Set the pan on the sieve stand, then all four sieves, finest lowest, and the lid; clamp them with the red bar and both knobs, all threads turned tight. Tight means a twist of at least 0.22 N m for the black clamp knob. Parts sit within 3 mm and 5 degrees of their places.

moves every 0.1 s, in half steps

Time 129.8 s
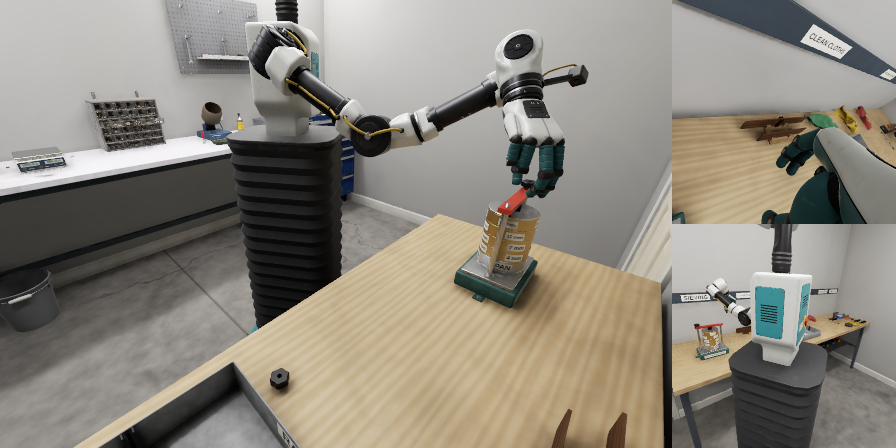C527 R582545374500600500494500400047t515516625i524578625m506578625r490540566l478539559e523535435

B517518437
B515516446
B512513456
B509510465
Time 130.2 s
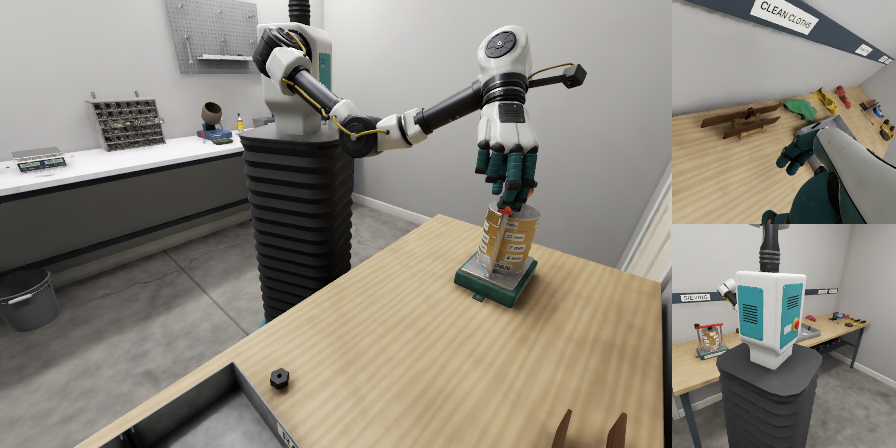C527 R566545362500600500479500402047t515516625i524578625m506578625r490540566l478539559e517535432

B505507478
B502503490
hold
hold
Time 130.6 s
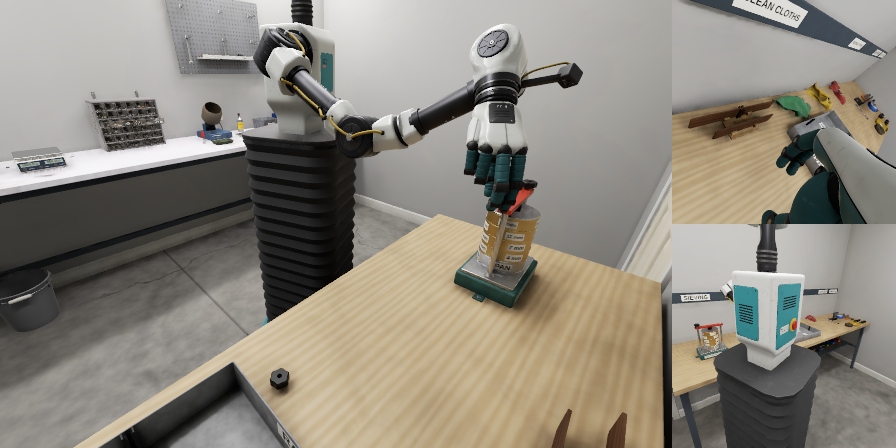C527 R562545360500600500476500403047t515516625i524578625m506578625r490540566l478539559e515535431

hold
hold
hold
hold
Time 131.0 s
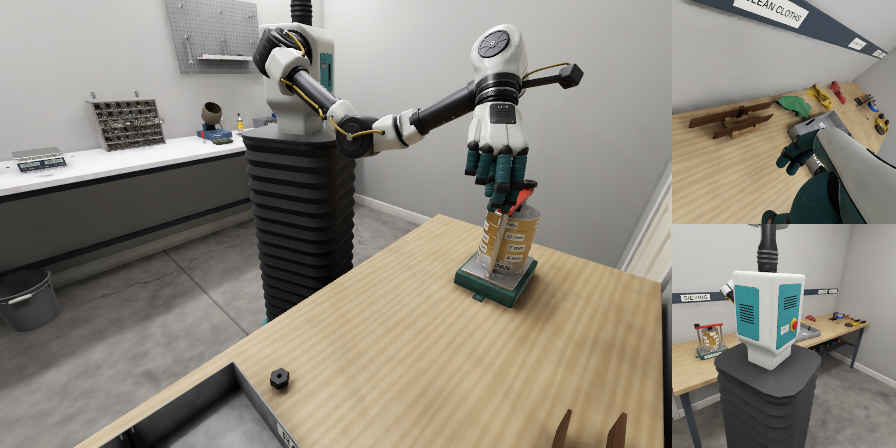C527 R563545360500600500476500403047t515516625i524578625m506578625r490540566l478539559e515535431

hold
hold
R480512485500490500500
R462528467500478500500
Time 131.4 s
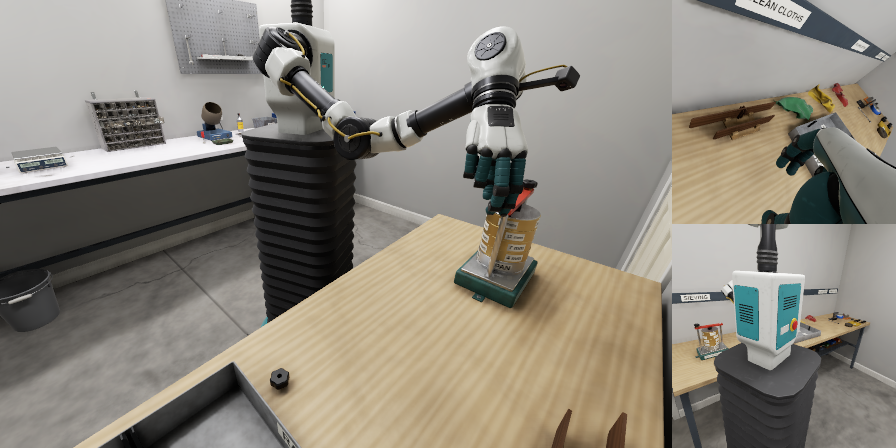C527 R561547358500600500480500402047t515516625i524578625m506578625r490540566l478539559e514536431

R442544448500468500500
R434550440500464500500
R428554438498462499500
R429556442498460499500
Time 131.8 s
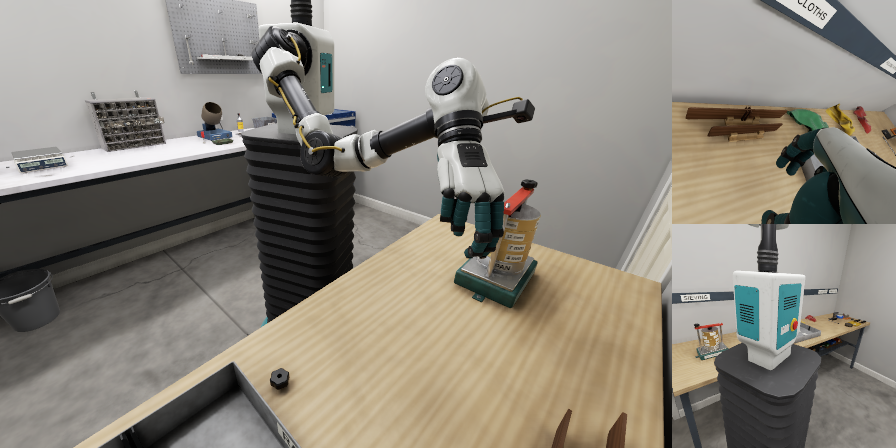C527 R548558346500600500506500400047t515516625i524578625m506578625r490540566l478539559e495543422

R432556446498460499500
R431558447500460500500
R432560450501462498500
R431562452501462498500
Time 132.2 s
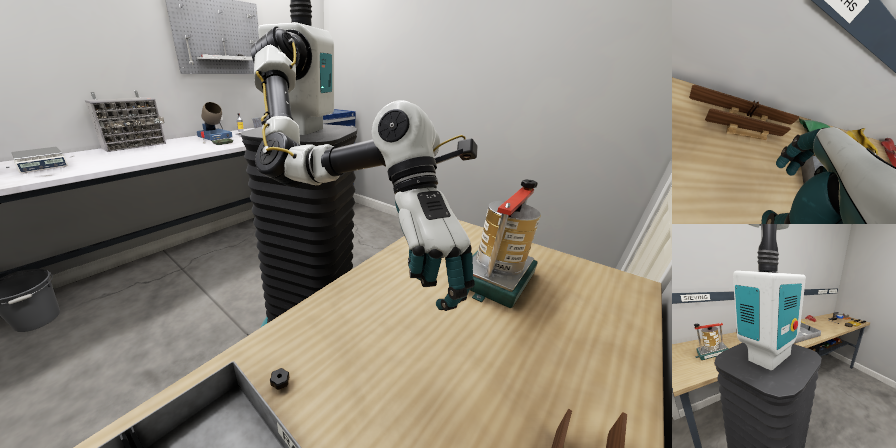C527 R534571335500600500533500406047t515516625i524578625m506578625r490540566l478539559e472544413

R431564456499460497500
R430566460498460499500
R429566468498462499500
R428562476500462500500
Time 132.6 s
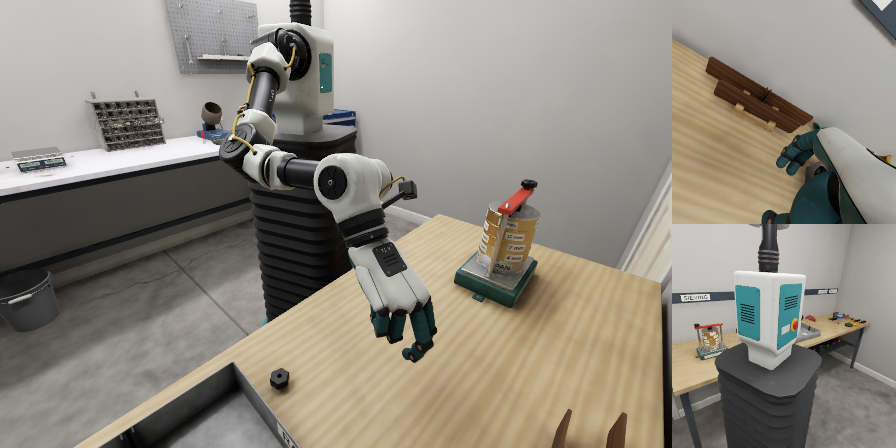C527 R522583327500600500555500417047t515516625i524578625m506578625r490540566l478539559e455539409

R424558486500460500500
R422552496500460500500
R420548506500462500500
R416544515501462498500
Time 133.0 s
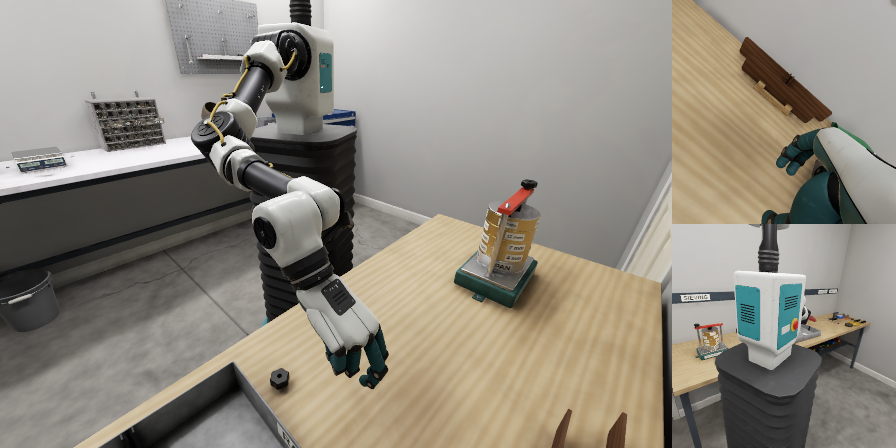C527 R506595325500600500576500435047t515516625i524578625m506578625r490540566l478539559e443533407

R415538523501460498500
R412536529500460500500
R411532537500460500500
R414528540500462500500
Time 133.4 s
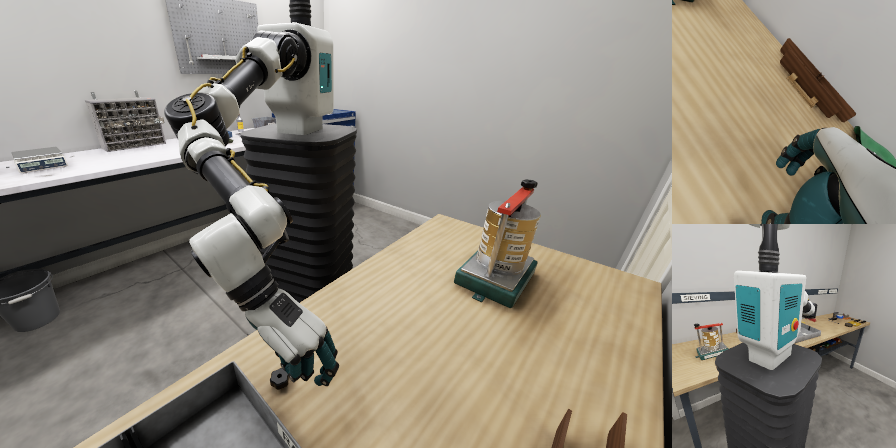C527 R486605331500600500592500461047t515516625i524578625m506578625r490540566l478539559e433524405

R428520537500468500500
R446512530501476498500
R472504521501486498500
hold
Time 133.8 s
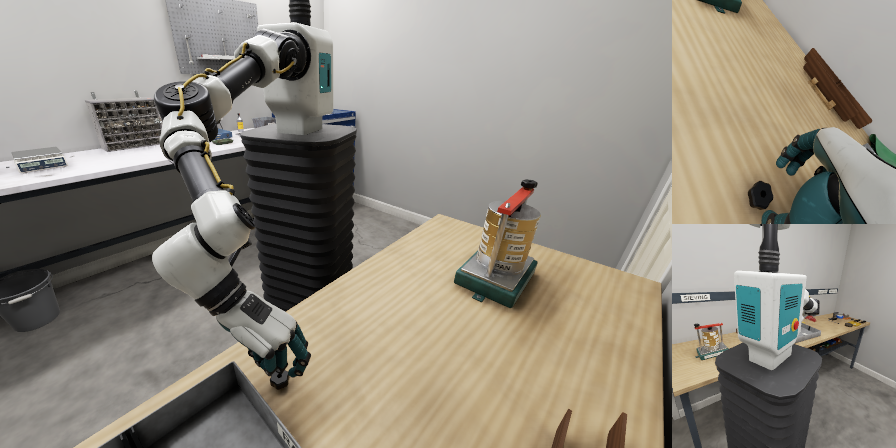C527 R476608335501600500597499475047t515516625i524578625m506578625r490540566l478539559e429519404

hold
hold
hold
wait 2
R502494505
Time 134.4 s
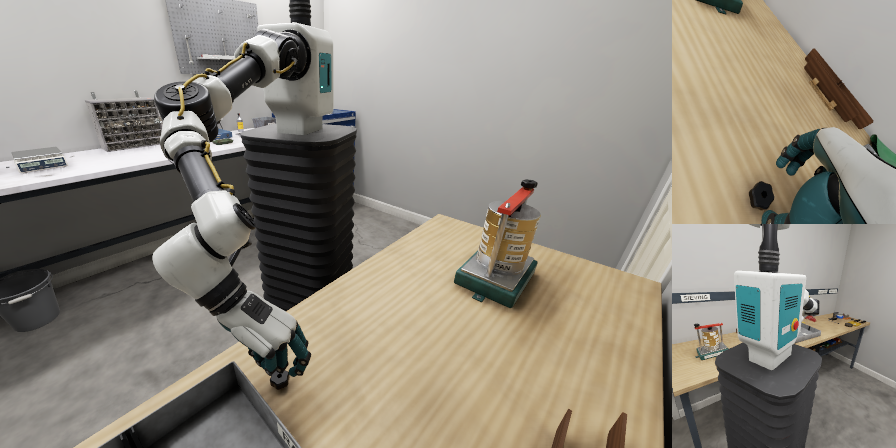C527 R476608335501600500597499475047t515516625i524578625m506578625r490540566l478539559e429519404

hold
hold
hold
R500514504499500502500t500505500i500495500m500495500
R498532504
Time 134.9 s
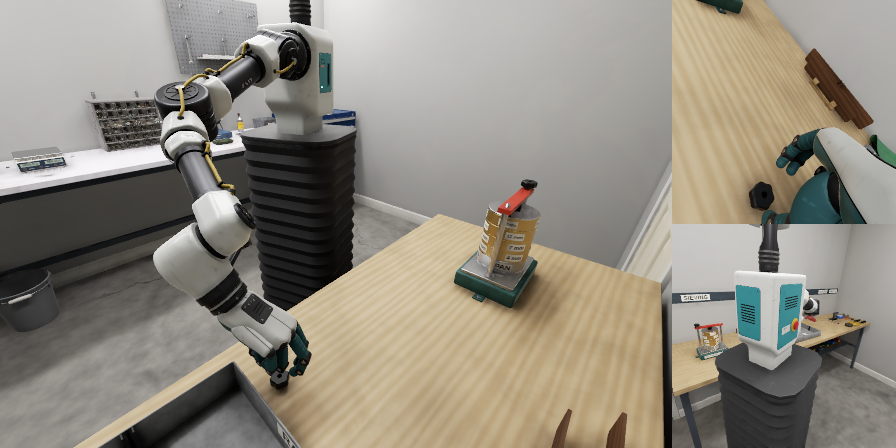C527 R476608335500600500597500475046t515517625i524578625m506577625r490540566l478539559e430520405

R500540506t500505500
R502534505t500504500i500496500m500496500
R502524505499498502500t500504500i500496500m500496500
R502514505t500504500i500496500m500496500
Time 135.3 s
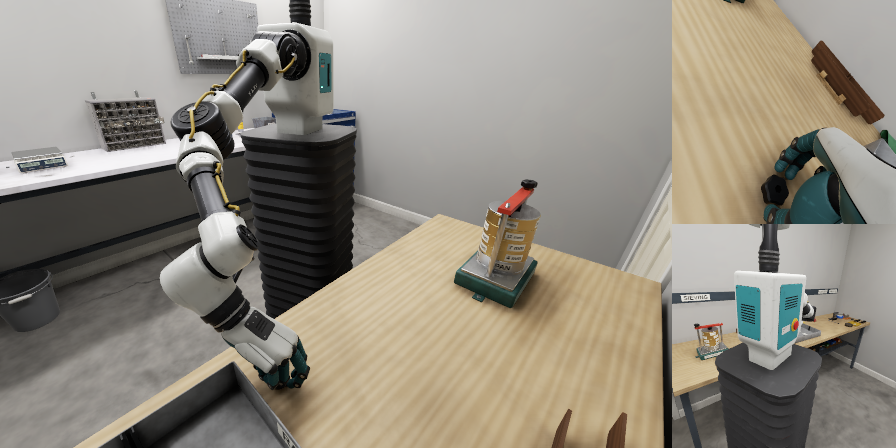C527 R476617335500600500597500475034t515522625i524572625m506571625r490540566l478539559e435529407

R500504504t500505500i500496500m500496500
R500498504t500505499i500496500m500496500
Rt500500499i500496500m500496500
Rt500505499i499499500m500498500
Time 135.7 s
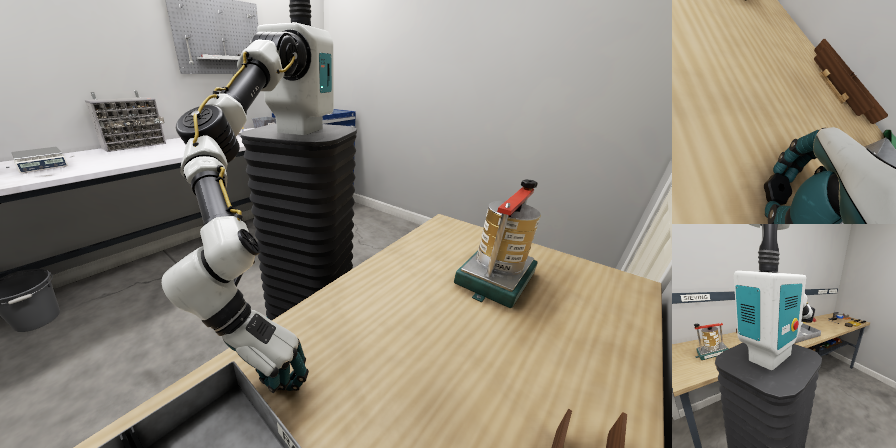C527 R476618335500600500597500476029t515525624i524568625m506568625r490540566l478539559e436530407

Rt501516496i499495499m500495498r500500498l501500498
R500492504t502526492i499491497m500491496r500500497
R500480504t503526492i499489497m500489496l501501497
R501464503i498487496m499487495r500500497
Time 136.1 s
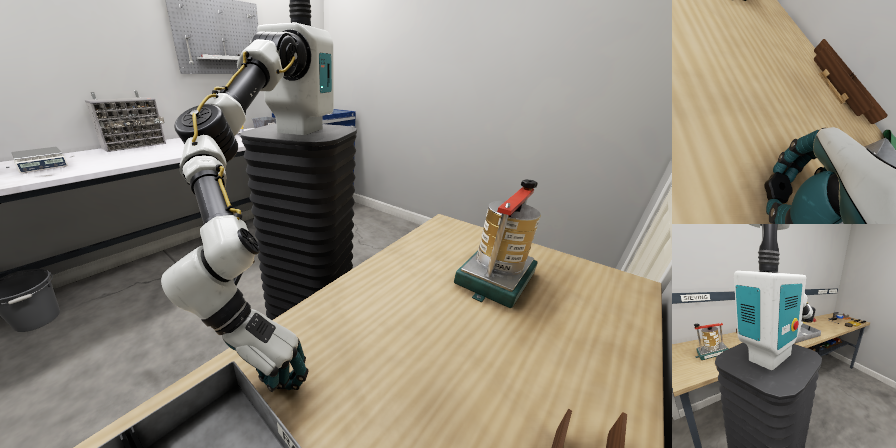C527 R476617335500600500597500476025t515528624i524568625m506568625r490540563l479539557e435529407

R505448504r500500497l501500498
R515442511500496500500l500500498
R539438525500488500500r500500497l500500498
R566440538500480500500
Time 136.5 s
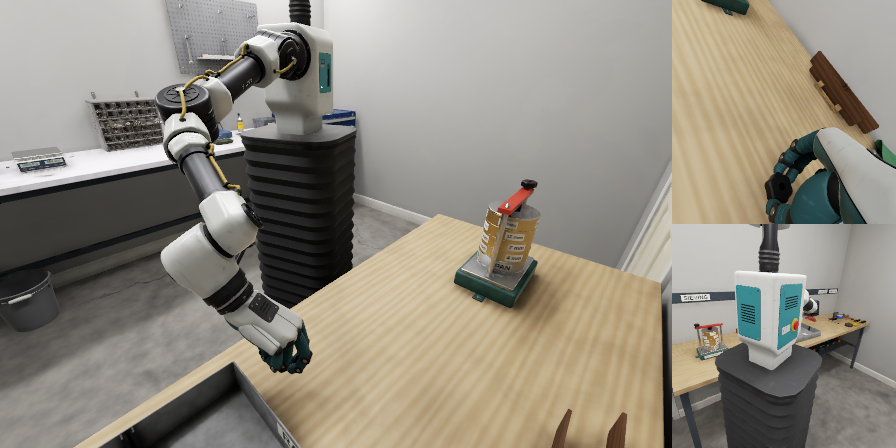C527 R479607337500600500598500479025t515528624i523568625m505567625r490540560l479540554e429518404

R586442549502474501500t502524492r500501497l500501498
R595444553502470501500
R600444552501470498500
R600446552501472498500r500501498l500501498
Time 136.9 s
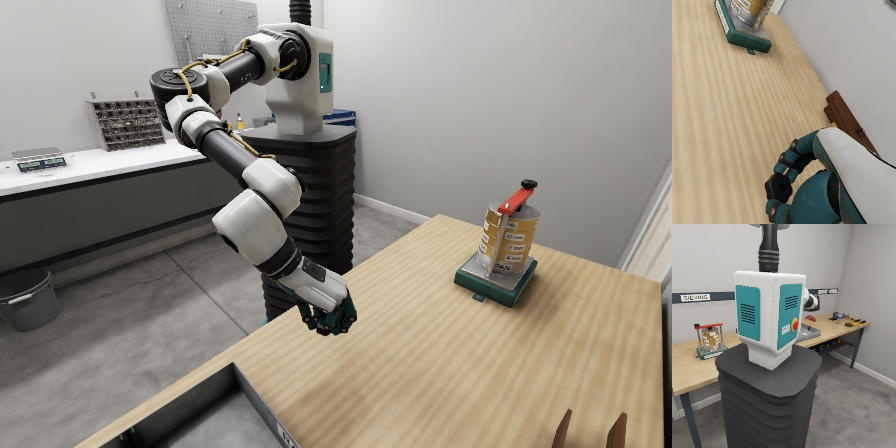C527 R495597345499600500600501496025t515528624i523568625m505567625r490541558l479541553e430513402

R597446553500474500500
R596444555500476500500
R596444555500478500500r499501499
R597444553501480498500
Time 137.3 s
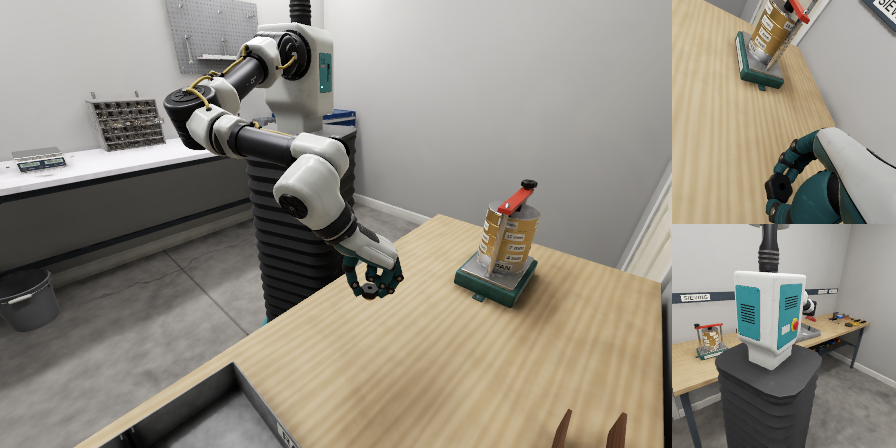C527 R517585357499600500599501516025t515528624i523568625m505567625r490542556l478542551e436522403

R597442553501484498500
R594440554500486500500
R594440556500488500500
R594440554500488500500
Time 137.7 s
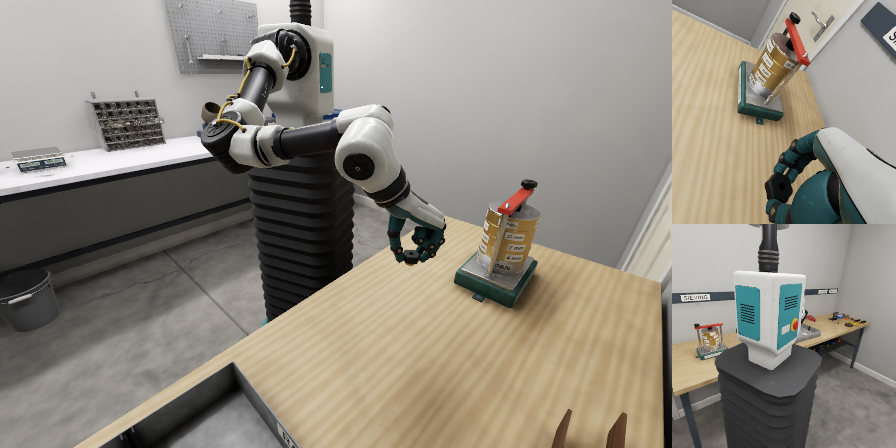C527 R537574368500600500596500526025t515528624i523568625m505567625r490542556l478542551e451534406

R594444554500488500500
R596446555500488500500
R595450557500490500500
R597454558500490500500t501524492m501488495r500501500
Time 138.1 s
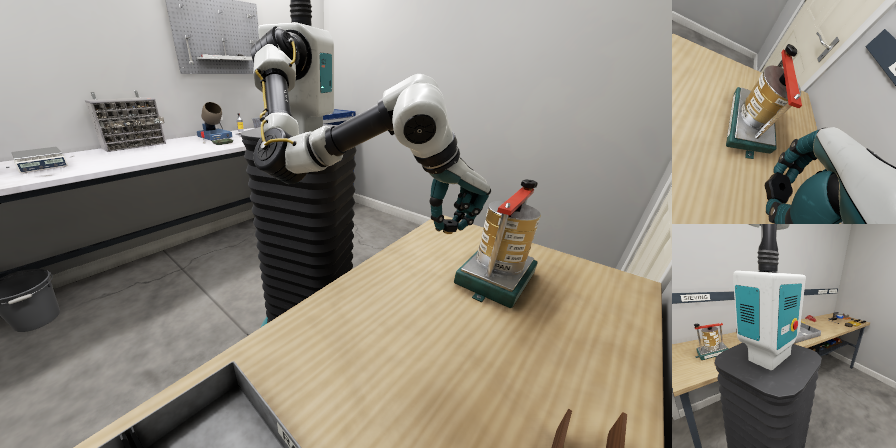C527 R556564378500600501594500534025t515528624i523568625m505567625r490542556l478542551e475542412

R599458558500490500500
R599460558498490499500
R601464559498490499500
R597470558500492500500
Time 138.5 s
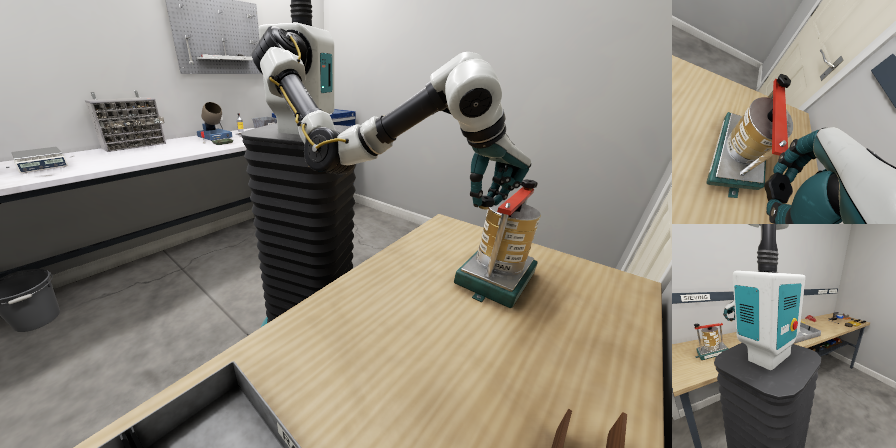C527 R574557388500600500592500540025t514528624i524568625m507568625r490543556l478542551e500540423

R587480551500492500500
R569490542498494499500
R541500526498496499500
R518504514
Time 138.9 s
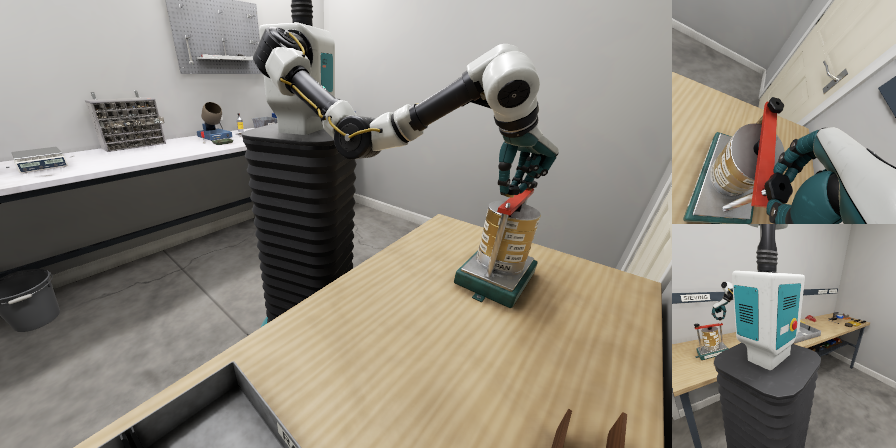C527 R591554397499600500590501544025t514528624i524568625m507568625r490543556l478542551e515535431

R504502506
hold
hold
hold
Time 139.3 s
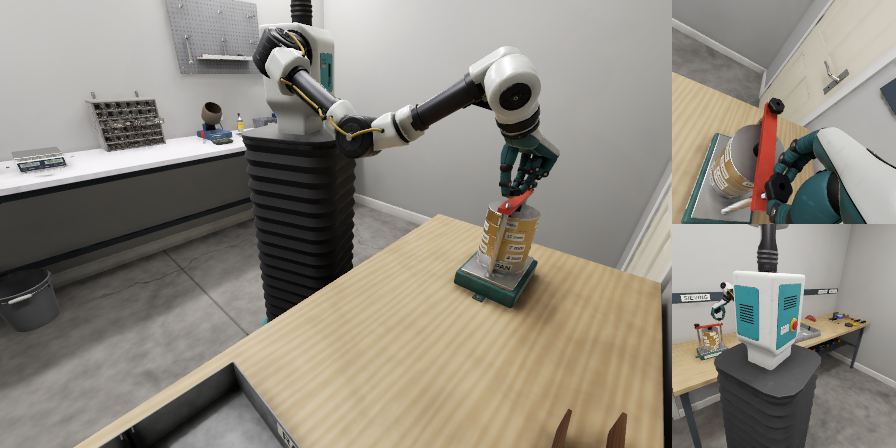C527 R592555398499600500589501545025t514528624i524568625m507568625r490543556l478542551e515535431

hold
R497498501
hold
hold
R498496504
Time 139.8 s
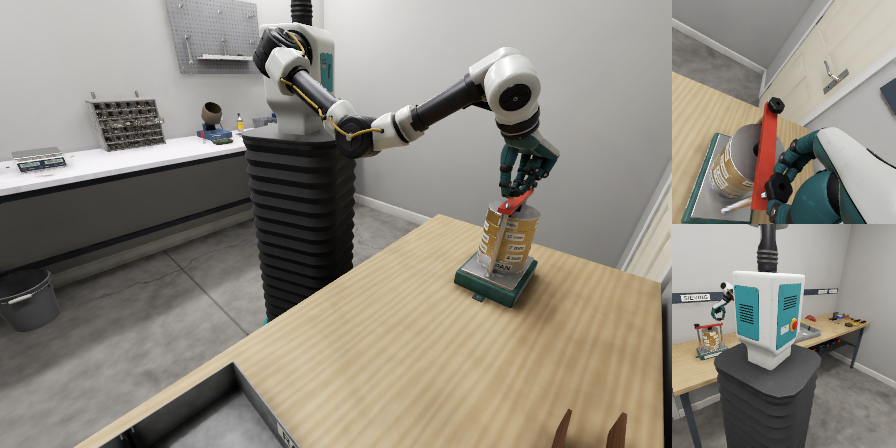C527 R592555398499600500589500545025t514528624i524568625m507568625r490543556l478542551e515535431

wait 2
R497504503
R496510500t503524492
R496514500
R497512501
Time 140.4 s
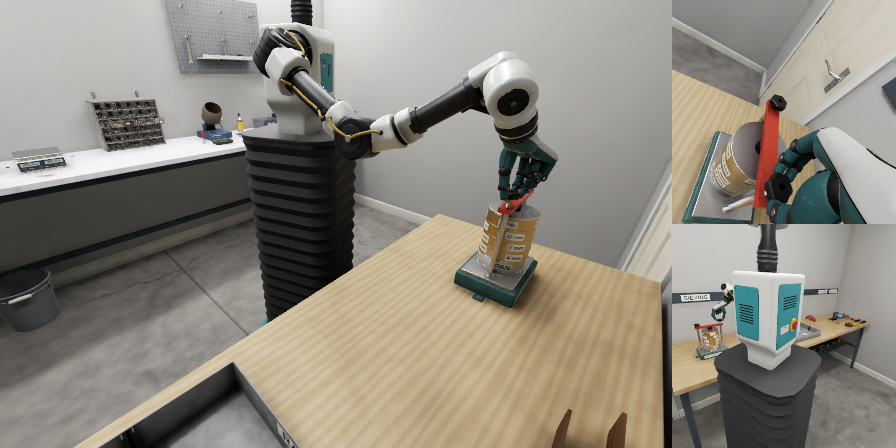C527 R592557398499600500590500545025t514528624i524568625m507568625r490543556l478542551e514536431

R498510504
R500508504501504498500
R498504504500520500500
R498500504500542500500
